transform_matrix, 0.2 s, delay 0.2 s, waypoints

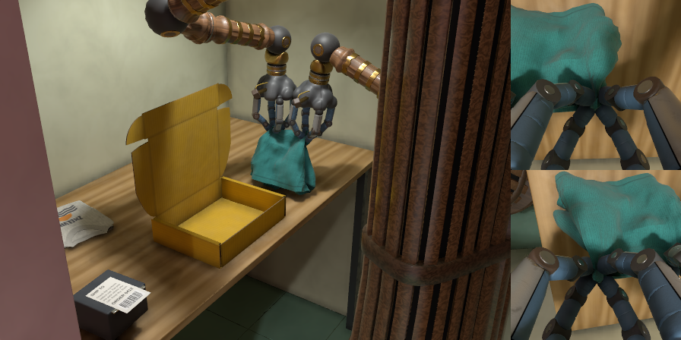R 483 -12 171, 15 8 -99, 95 -29 12, 10, tips 0 -14 174, 15 -1 175, 0 15 175, -10 -1 172. L 588 44 170, 3 1 -100, 29 96 2, 10, tips 0 15 175, 13 0 173, 1 -14 174, -12 0 173. Base. Camera -875 864 829, 80 -41 -43, -46 -89 -1
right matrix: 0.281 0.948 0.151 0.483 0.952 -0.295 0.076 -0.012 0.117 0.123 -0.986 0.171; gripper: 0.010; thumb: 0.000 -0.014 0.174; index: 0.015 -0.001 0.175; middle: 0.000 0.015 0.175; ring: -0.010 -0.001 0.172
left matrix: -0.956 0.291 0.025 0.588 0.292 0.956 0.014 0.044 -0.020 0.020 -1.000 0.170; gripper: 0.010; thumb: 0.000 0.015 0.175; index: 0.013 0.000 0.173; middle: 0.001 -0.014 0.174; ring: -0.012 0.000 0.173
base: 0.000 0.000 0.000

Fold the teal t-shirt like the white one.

right matrix: 0.280 0.947 0.159 0.458 0.951 -0.296 0.086 0.020 0.129 0.127 -0.983 0.209; gripper: 0.000; thumb: 0.000 0.001 0.164; index: -0.012 0.000 0.156; middle: 0.000 -0.010 0.156; ring: 0.011 0.000 0.157
left matrix: -0.956 0.291 0.037 0.564 0.292 0.956 0.021 0.079 -0.030 0.031 -0.999 0.209; gripper: 0.000; thumb: 0.000 -0.001 0.164; index: -0.011 0.000 0.156; middle: 0.000 0.011 0.157; ring: 0.012 0.000 0.156
